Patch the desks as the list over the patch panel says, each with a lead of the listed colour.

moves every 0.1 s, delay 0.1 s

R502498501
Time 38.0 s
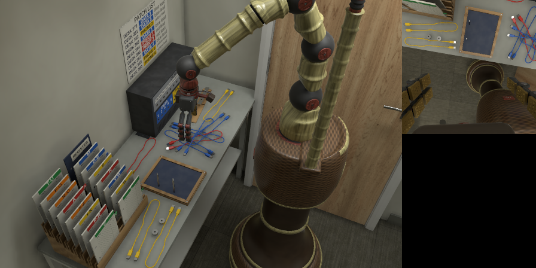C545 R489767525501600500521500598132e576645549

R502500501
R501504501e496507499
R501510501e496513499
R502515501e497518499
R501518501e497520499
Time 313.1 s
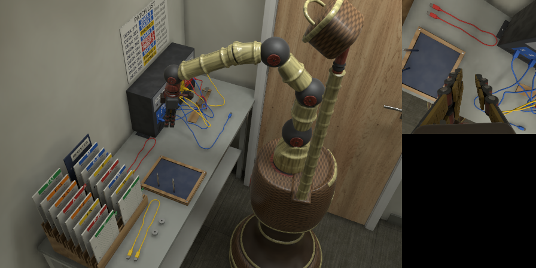C545 R462815581487599506486492599024e567706563

R497508447498485501500
R496508447498485501500
R496509446497486502500
R496509446497486502500
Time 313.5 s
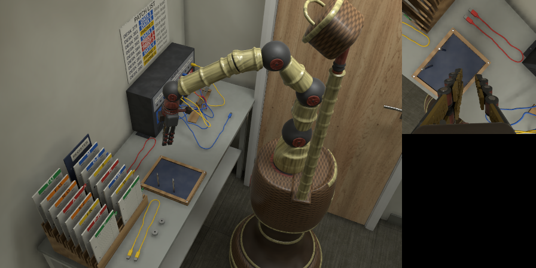C545 R460819557485599501465493593024e567706557

R496509446498485501500
R495509446498485501500
R495509446497485501500
R496509447497485501500
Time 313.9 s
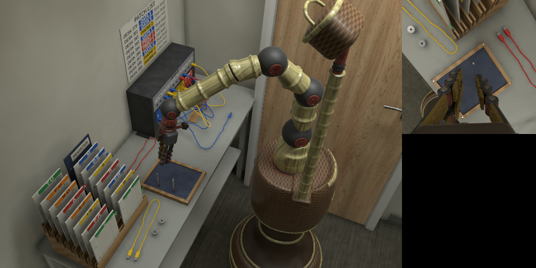C545 R458823533484599496445495583024e564708551

R496509447497486501500
R495509446497486501500
R493508446497485501500
R491509447497485501500
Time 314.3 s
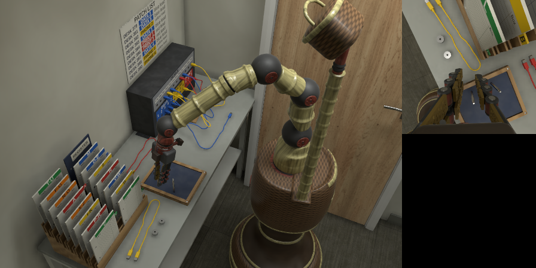C545 R456828509484598489428496570024e558711544

R488509448497485501500
R484509449497484500500
R480509450497484500500
R478510451497485501500
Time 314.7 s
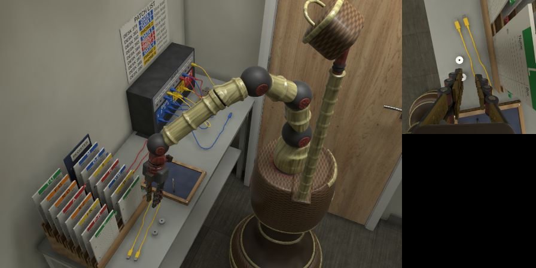C545 R450833486488598483414498551024e548717535

R479510451497485501500
R479508452497485501500
R481508457498486500500
R485506465498489500500
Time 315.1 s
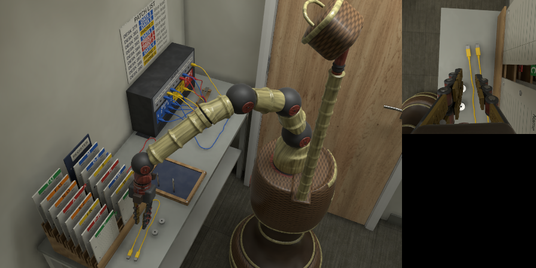C545 R441838464492597478405499530024e536728524

R489503477498493501500
R494500488498496501500
hold
hold
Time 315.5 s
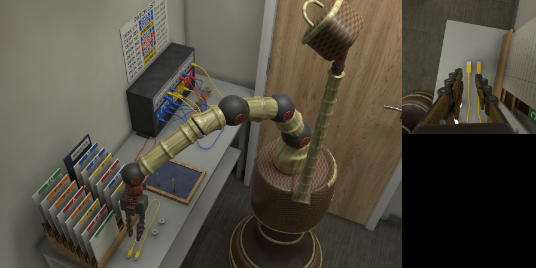C545 R437840455495597476402500521024e529736518

hold
hold
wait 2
R502498502
R502498503
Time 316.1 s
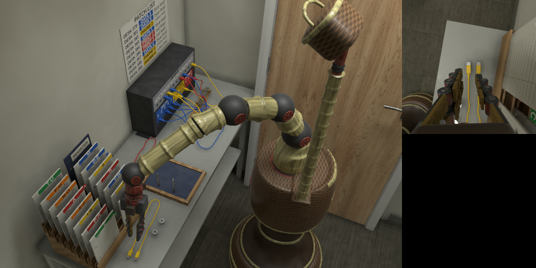C545 R436840455495597476402500521024e529736518

hold
hold
hold
R501504500
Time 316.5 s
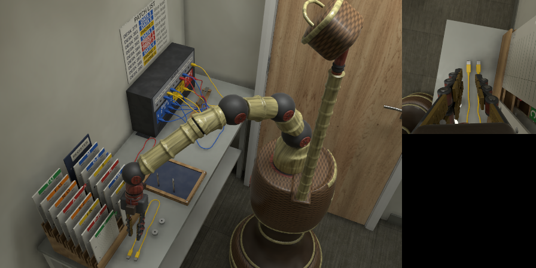C545 R437840455495597475402500521024e529736519

R502512500500501499500
R503524500499501498500
R502533500499502498500
R502537500499502498500
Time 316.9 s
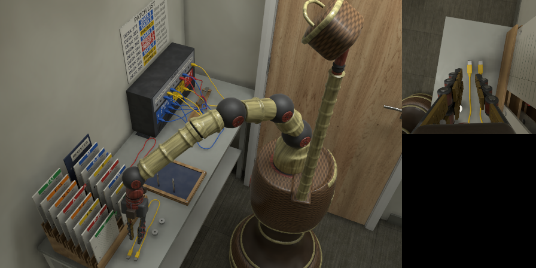C545 R437848455496597475402502522024e527739518

R502536500499501498500
R503532501
R503527501500501500500
R502519500
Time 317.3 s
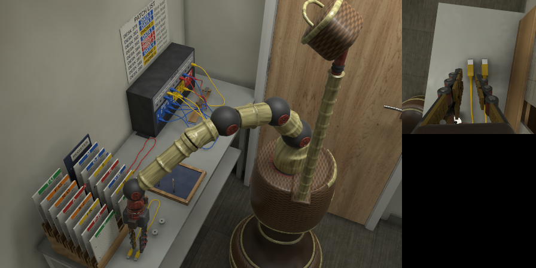C545 R437863455499597475403505524024e523747516

R502514501
R501507501
R501503501
hold
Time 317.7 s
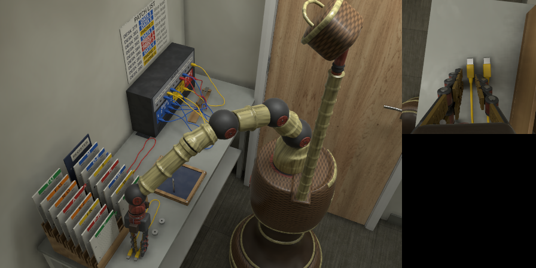C545 R437870455498597475403504524024e521750515

hold
R501499501500500500476
hold
hold
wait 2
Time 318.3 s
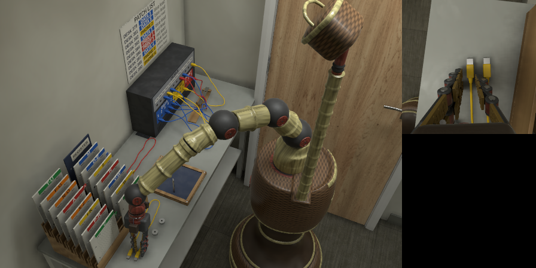C545 R437870455498597475403505524023e521751515

hold
hold
hold
hold
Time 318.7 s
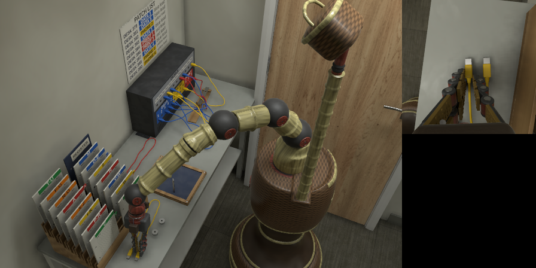C545 R437870455498597475403505524013e521751515

hold
hold
hold
R502494501
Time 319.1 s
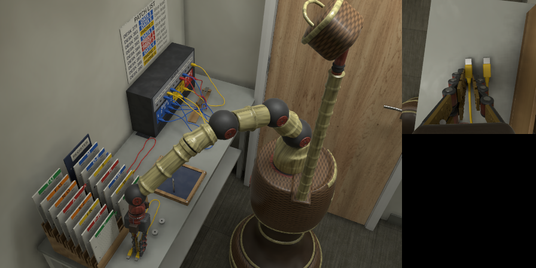C545 R437870455498597475403505524013e521751515

R503488501500500501500
R504477503500501502500
R505466506500502502500
R505455509500503501500
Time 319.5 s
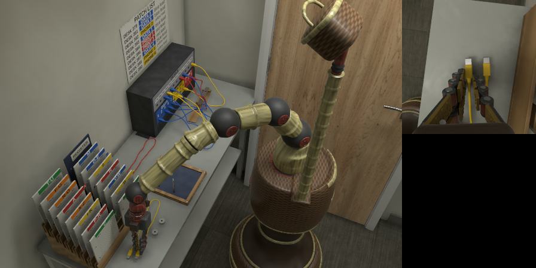C545 R438868455497597475403504525012e523747516

R505449512501504501500
R506445515501504501500
R506443516501505501500
R506442519500506500500
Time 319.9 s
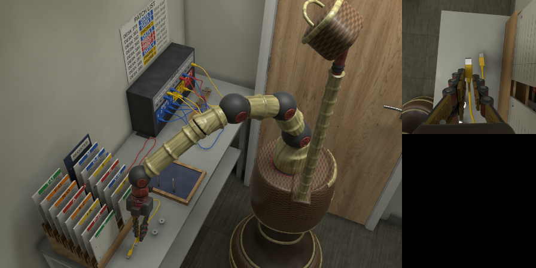C545 R440846460493597475405501530012e531734521

R506442522500507500500
R506444527500508500500
R506444530500509500500
R506444533500510500500
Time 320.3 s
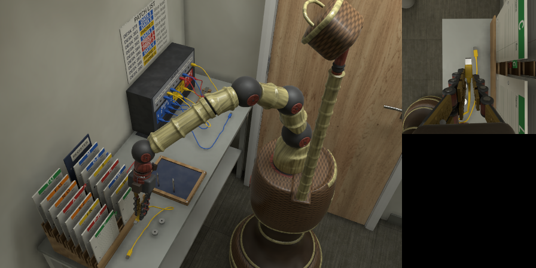C545 R442821469489596476408500540012e541721528

R507445534500511500500
R507445534500511500500
R506445534500511500500
R506448536500511500500
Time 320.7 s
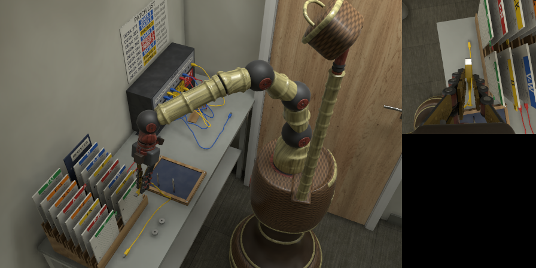C545 R444798483485596477416499554012e552711537

R507451538500512500500
R508457542500513500500
R509463546500514500500
R509468550500516500500
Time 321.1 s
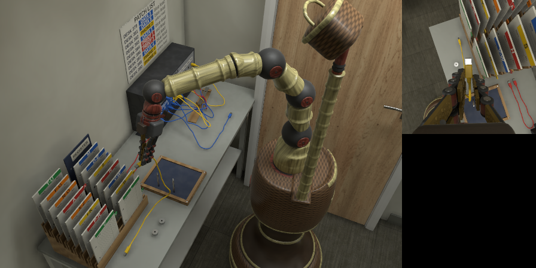C545 R447778499480596479427499568012e562704544

R509471552500516500500
R510472552500516500500
R510472552500516500500
R510473552500516501500
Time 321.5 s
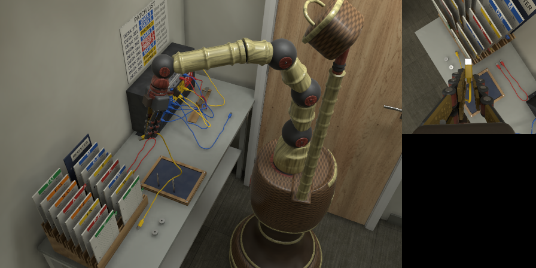C545 R450765521475596483444500583012e572699551

R511477552501516500500
R512482553501516500500
R513487552501516500500
R516491552501516500500
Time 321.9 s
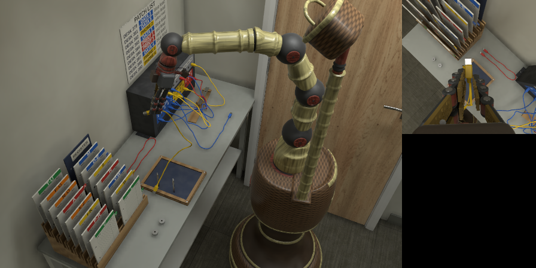C545 R454756540472595489463500593013e580697555

R517494552501516500500
R517495553500516500500
R517496552500516499500
R517496552501515499500
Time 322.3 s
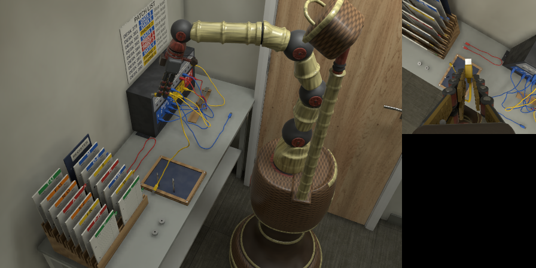C545 R460753563470595496486500599013e587696558

R517497552501515500500
R518498551501515500500
R519498551501514499500
R519499550501513499500
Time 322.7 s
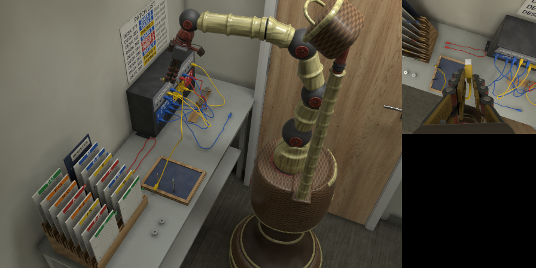C545 R468753587470595503511500599013e591695559

R519501549501512500500
R520501548501512500500
R521501548501512500500
R520501548501511499500
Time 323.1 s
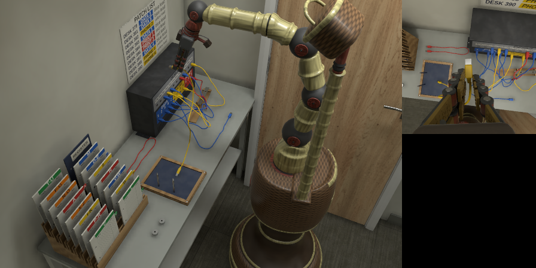C545 R476753609471595509529500596013e592695561

R520502547501511499500
R518501544501511500500
R516501539501510500500
R512500528501507500500
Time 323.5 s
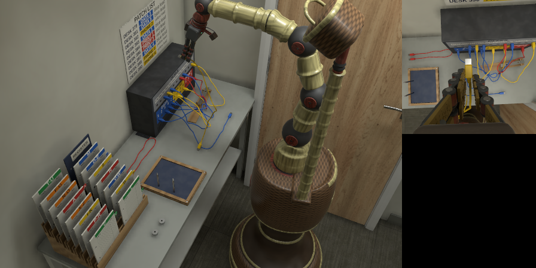C545 R484754629473595513544500590013e591695563

R508499517500504500500
R504498508
Re497508502
Re498508501
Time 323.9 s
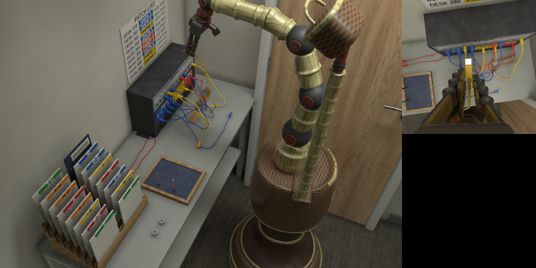C545 R487755638474595515550500586013e590695565

R502499498501500500500
R502498499
hold
hold
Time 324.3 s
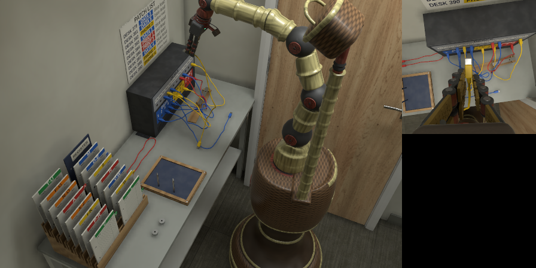C545 R487755638474595516550499586013e590697565

hold
R501499499
R501499498
hold
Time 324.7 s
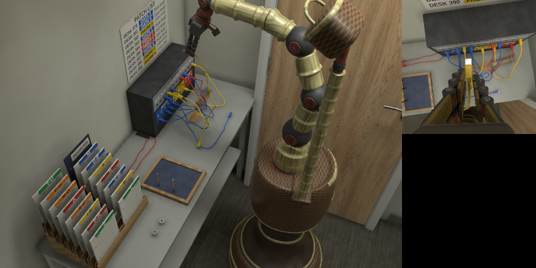C545 R487755638474595516550499586013e590697565

hold
hold
R500505502
R499513506
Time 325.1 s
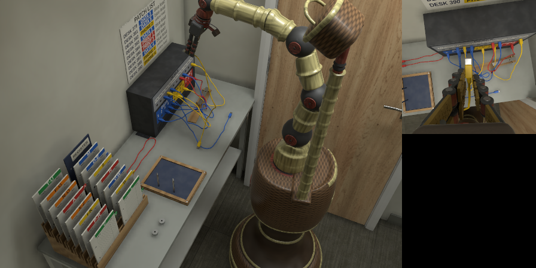C545 R487755637474595516550499586013e590697565

R497525511499499499500
R495534515499498499500
R493543518499497499500
R493547519499497499500
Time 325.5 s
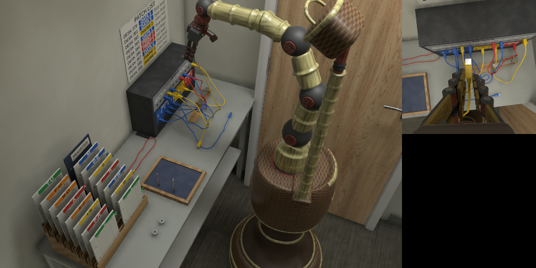C545 R485768643475596514549500587013e586698568

R493548520500497499500
R493548520500498499500
R493548520500498499500
R492548519500497500500
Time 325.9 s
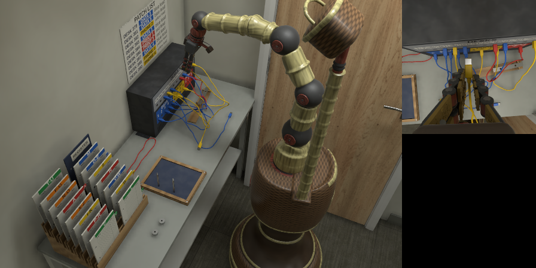C545 R481790652477597511545500589012e578703577

R493548517500497500500
R495549515
R497550510500499500500
R498551504
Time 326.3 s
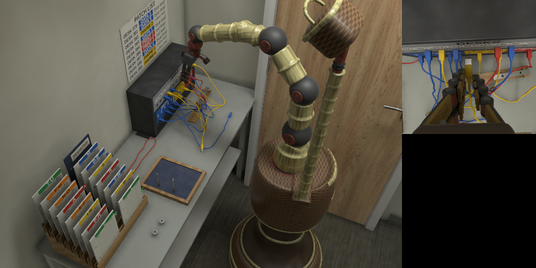C545 R478813660478597510542501591012e569709586

R499552501
R499551500501500500500
R498547500
R496541501
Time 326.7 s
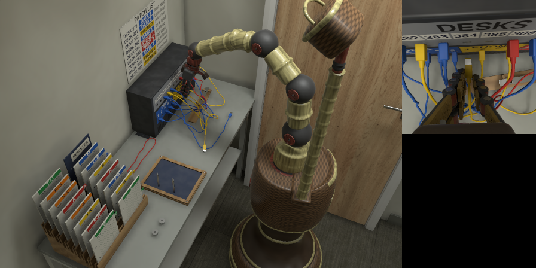C545 R477836661478597509542501591012e562716592

R495529501
R495516501
R498505500
hold
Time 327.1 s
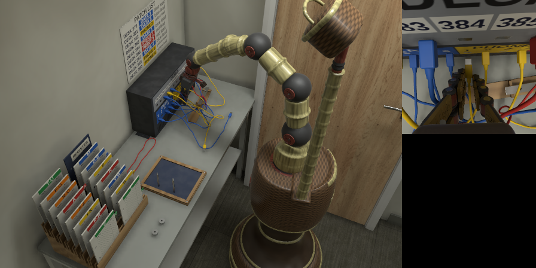C545 R475848662478597510542500591012e557722597

R501498499
Re500507499
hold
hold
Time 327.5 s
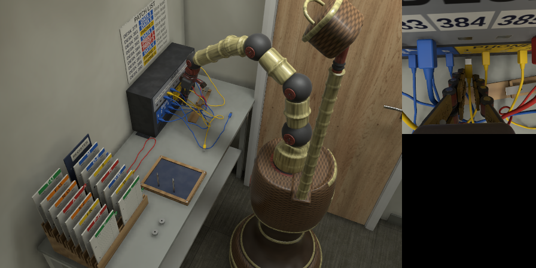C545 R475848662478597510542500591012e557723597

hold
hold
R501498498
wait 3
R497498500
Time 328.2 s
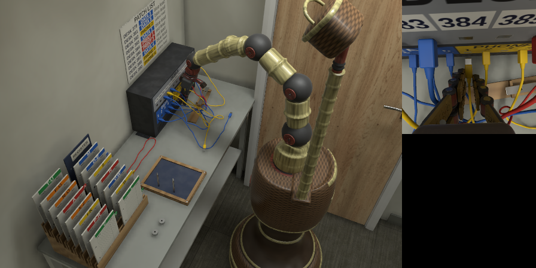C545 R475848661478597510542500591012e557723596

R494498502499500499500
R494498502
R495498501
R496497501
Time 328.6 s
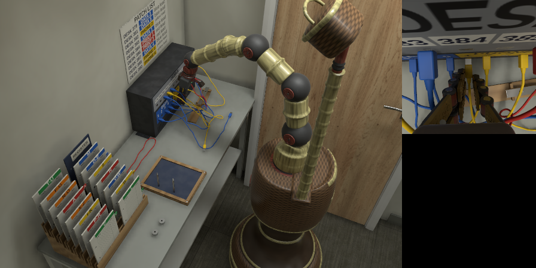C545 R472848662479597509542501591012e555724598

R496497501
R495498502
R494498503
R492497503
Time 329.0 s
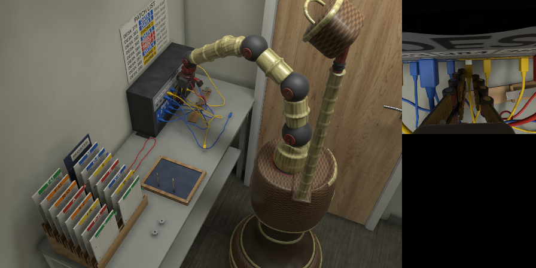C545 R471848663480598508542501591012e553725599

R491497504
R490497504
R488496505
hold
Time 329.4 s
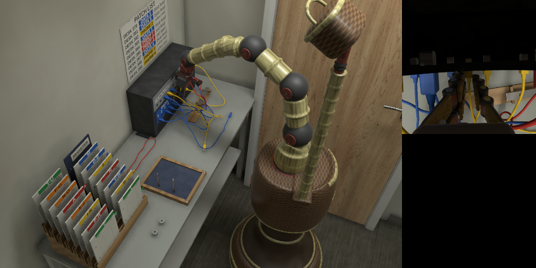C545 R470848664481598508542501591012e552726600

hold
R495497502
R497498501
R499498501
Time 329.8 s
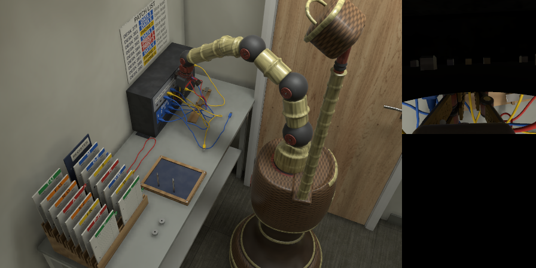C545 R469848664481598508542501591012e551727600

R499498500
hold
hold
R499498500501500501511
hold
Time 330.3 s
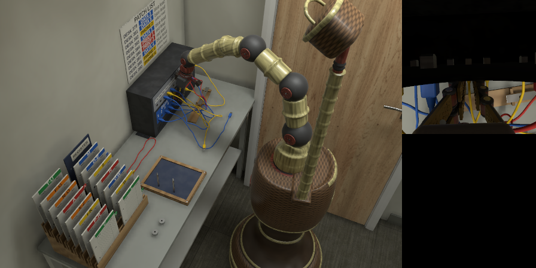C545 R469848664480598508541501591012e552726600

hold
hold
hold
hold
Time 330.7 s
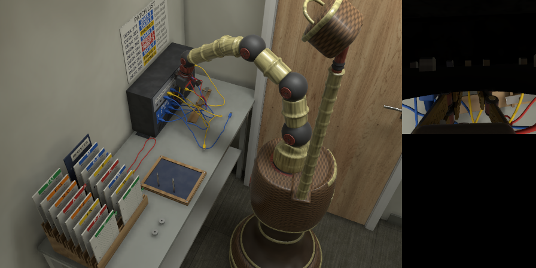C545 R469848664479597509541501591023e552726600

R503495497
R506490496
R511480493
R518470491
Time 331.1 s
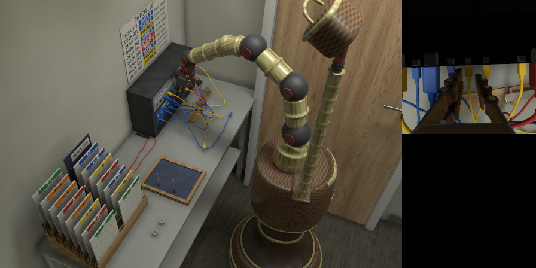C545 R470846663479597509541501591024e553725598

R520461490
R517455492
R511450493
R505449494500499500500
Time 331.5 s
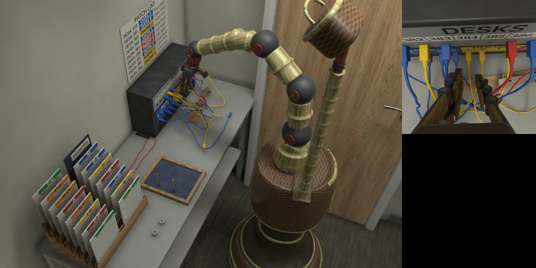C545 R478828660479597510541500591024e563716591

R498454490500496500500
R491464481500492499500
R484478470500488499500
R478491460499483500500
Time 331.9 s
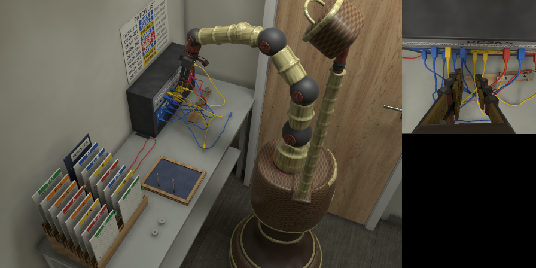C545 R475811654478597508533500594024e568710586

R475497455499480500500
R475499453500479500500
R474500452500479501500
R474500452500479501500
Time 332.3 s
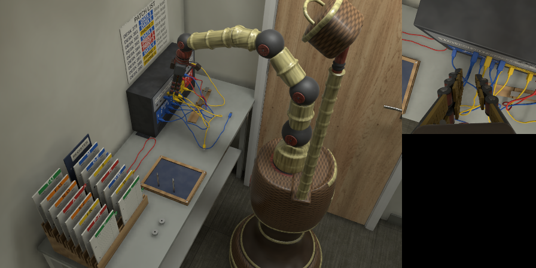C545 R464811634477597501504500600024e565709581

R474500453500479501500
R473501453499479501500
R473504454499479501500
R474507455499479501500
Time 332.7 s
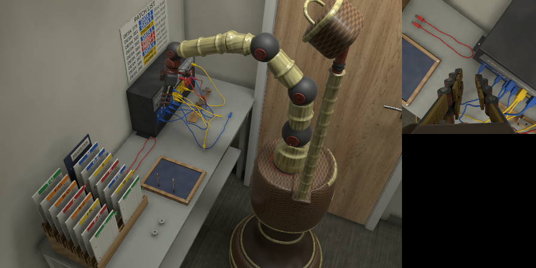C545 R452812614477597494473500596024e560710577

R475512455499480501500
R476517457500481501500
R476520458500481501500
R476521457499481501500
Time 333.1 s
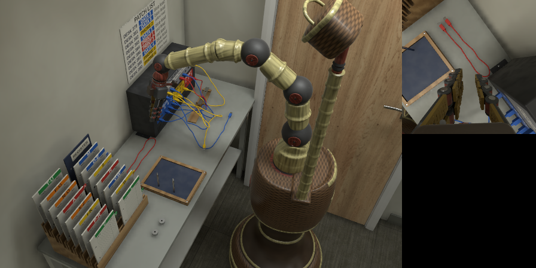C545 R441818594480597488445499584024e551714573

R475521458499481500500
R476522458499481501500
R476522458499481501500
R476521458499481501500
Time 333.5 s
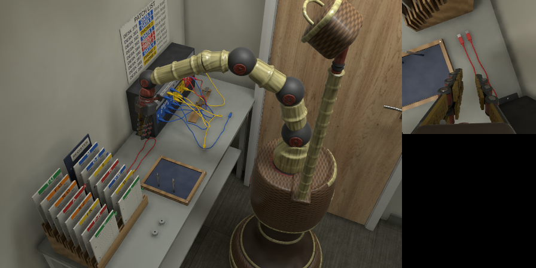C545 R430829575485597481423500564024e539721570

R476520460499482501500
R479518464499483501500
R484514471500487501500
R490509481500491501500
